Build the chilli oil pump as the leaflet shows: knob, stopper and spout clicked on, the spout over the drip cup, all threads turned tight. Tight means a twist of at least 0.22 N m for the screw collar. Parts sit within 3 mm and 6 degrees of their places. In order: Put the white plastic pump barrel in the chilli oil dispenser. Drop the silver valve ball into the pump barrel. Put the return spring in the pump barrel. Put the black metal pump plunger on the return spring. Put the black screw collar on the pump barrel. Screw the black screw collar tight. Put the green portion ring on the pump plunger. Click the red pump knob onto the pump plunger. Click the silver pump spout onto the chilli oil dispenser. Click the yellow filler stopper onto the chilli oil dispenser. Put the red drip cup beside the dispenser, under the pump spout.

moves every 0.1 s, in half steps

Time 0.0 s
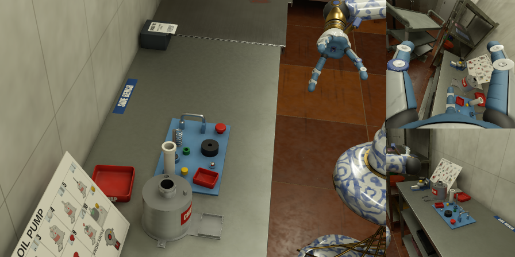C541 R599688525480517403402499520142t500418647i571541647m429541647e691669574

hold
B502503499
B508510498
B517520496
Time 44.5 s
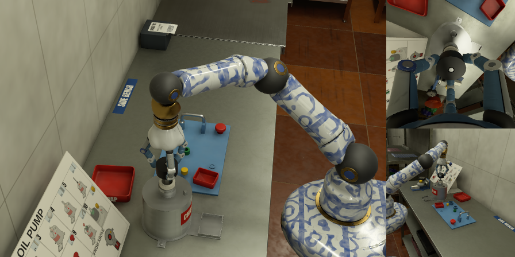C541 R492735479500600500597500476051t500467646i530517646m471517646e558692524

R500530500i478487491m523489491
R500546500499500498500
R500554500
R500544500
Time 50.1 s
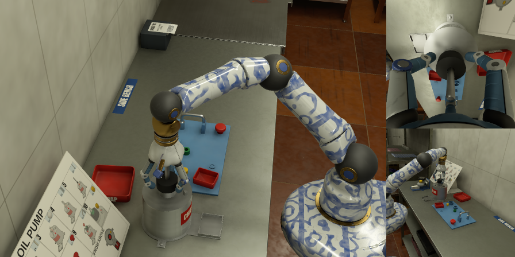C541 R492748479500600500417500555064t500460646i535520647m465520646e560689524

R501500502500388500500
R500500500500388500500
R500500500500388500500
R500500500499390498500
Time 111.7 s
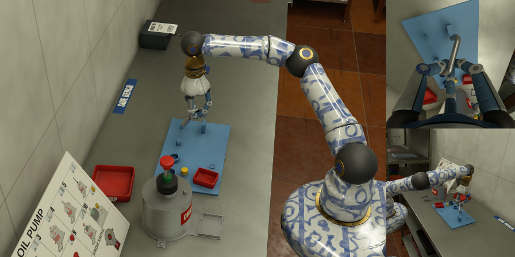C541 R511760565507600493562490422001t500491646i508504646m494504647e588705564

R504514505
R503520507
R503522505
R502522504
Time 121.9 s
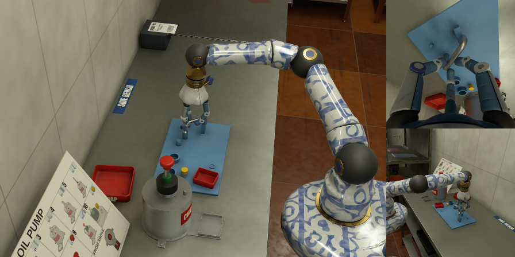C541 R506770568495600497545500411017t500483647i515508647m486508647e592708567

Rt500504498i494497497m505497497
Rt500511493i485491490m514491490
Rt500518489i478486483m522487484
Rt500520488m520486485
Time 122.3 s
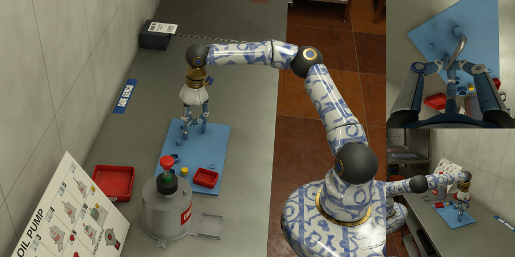C541 R506770568495600497545500411006t500485646i507506643m493506643e592708567

Rt500519489i483488487m518488487
hold
hold
R500482500
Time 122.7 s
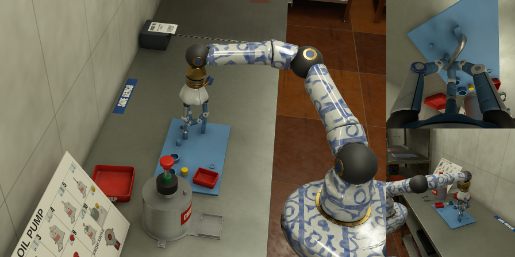C541 R506770568495600497545500411004t500486645i505506642m494506643e592708567

R501460497
R506438484500502500500
R511428466500508500500
R513426443500514500500
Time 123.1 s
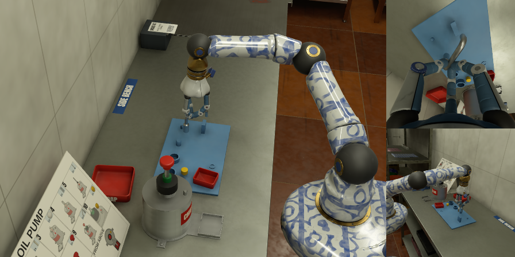C541 R507759564494600497543500410004t500486645i505506642m494506643e593702564

R518432425500518500500
R519442414499518498500
R520448407497520499500
R518454403497520499500
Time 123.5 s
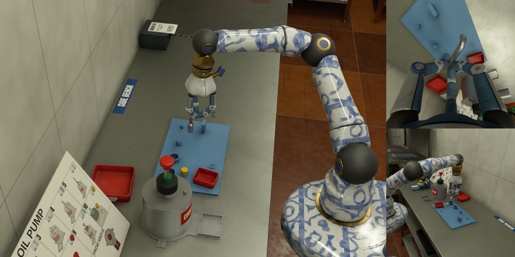C541 R511747549495600498532500405004t500486645i505506642m494506643e596691558

R516458402497520499500
R512462399497520499500
R509466398497520499500
R507468397499520498500
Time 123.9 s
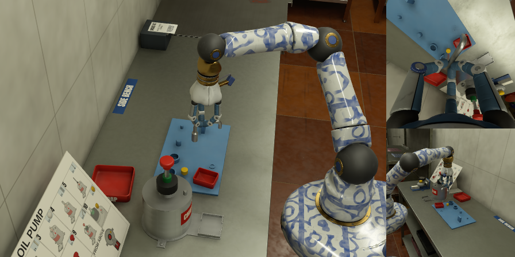C541 R515738526494600499516499401004t500486645i505506642m494506643e597682550

R504470396499520498500
R498472397498520501500e477474456
R493476397498518501500
R486480396498518501500
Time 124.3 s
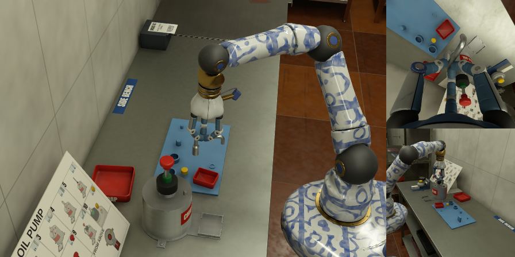C541 R515732504495600499501500400004t500486645i505506642m494506643e592676540

R482486396498520501500
R479494399497520499500
R478502406497516499500
R480518425500510500500
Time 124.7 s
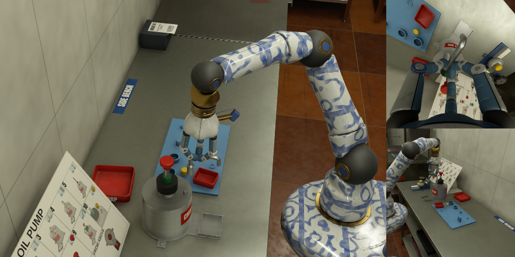C541 R512730485495600499489499401004t500486645i505506642m494506643e583673528

R485528450501506502500
R492526477
R497520493
hold
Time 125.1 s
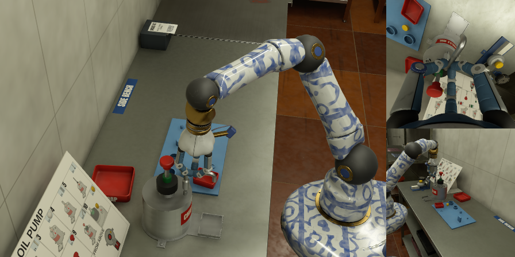C541 R509736476495600500485499401004t500486645i505506642m494506643e578674524

hold
hold
hold
hold
R500502500497502499500
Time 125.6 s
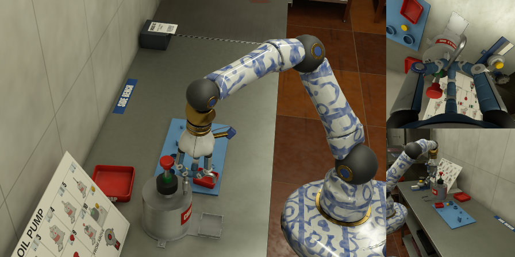C541 R509736476495600500485499401004t500486645i505506642m494506643e579674525

R498504501496502500500
R498508501496502500500
R500510500
R500512500
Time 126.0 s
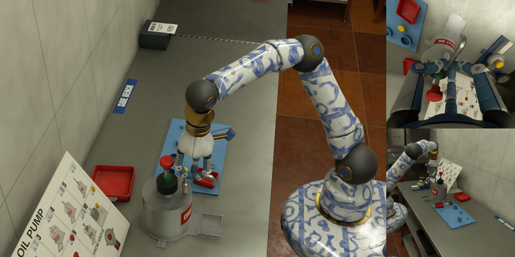C541 R509738476495600497483497401004t500486645i505506642m494506643e578675526

R500510500
R500510500
R500510500
R500508500
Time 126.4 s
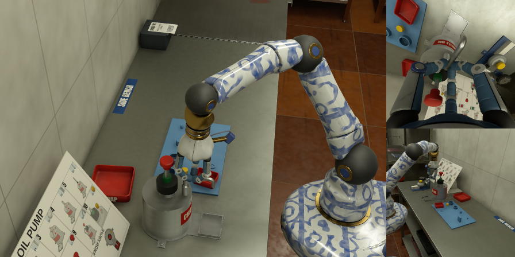C541 R509741476495600497483497401004t500486645i505506642m494506643e578675526

hold
hold
hold
R501500502501500502500t500528481i474482475m527482474
R503502501501498502500t500535474i468479464m533478463
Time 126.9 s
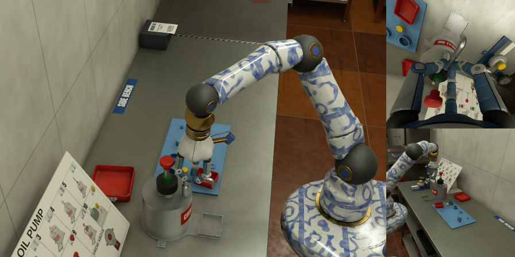C541 R509741476494600498483497401003t500486645i505506642m495506643e578675526

R502502499t500535473i467478462m534478461
R500504500
R498508501
R496512502
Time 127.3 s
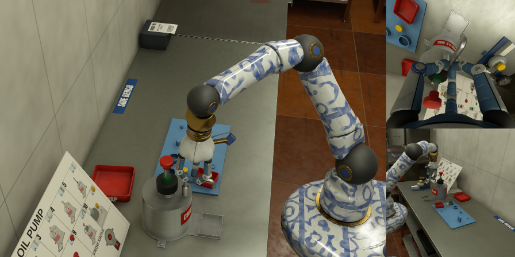C541 R509742476494600498484497401003t500488644i505506642m495507642e578675527

R496518502
R495522503
R493526503
R490530502m533477462
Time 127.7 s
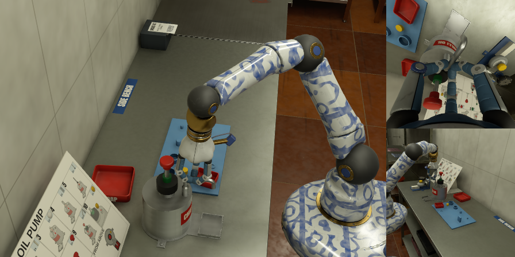C541 R509742476493600498484497401002t500487644i504506641m495506642e578676527

Ri468478464
Rm533477463
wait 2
R496520500
R497512499
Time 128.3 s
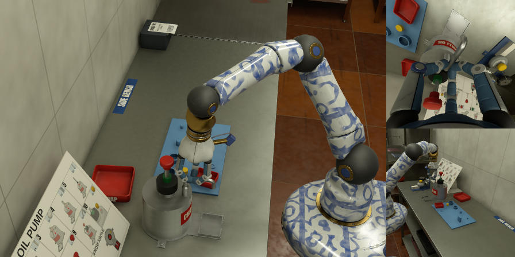C541 R509742476494600498484497401002t500487644i504506641m495506642e578676527

R497506499
R500502500t500533475i468478465m533478464
R500500500t500525483i476483477m525482476
Rt500507496i496494496m505494495
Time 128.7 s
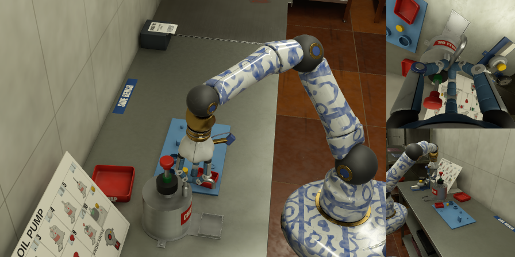C541 R509742476494600498484497401003t500487644i504506642m495506642e578676527

R499502498t500493502i512503504m488503504
Rt500491502i514505504m487504504
Rt500492502i513504504m487504504
Ri508503502m492503502
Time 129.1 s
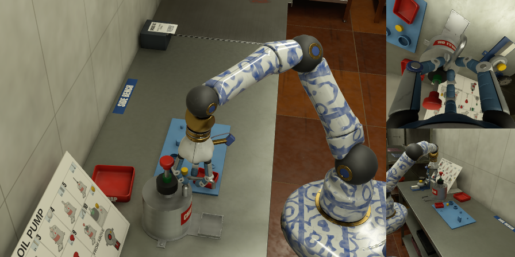C541 R509742476494600498484497401023t500479646i516510645m484509646e578676527

Rt500499501i503501502m497501501
Rt500501500i501500501
hold
hold
R502484504500502500500i499500500
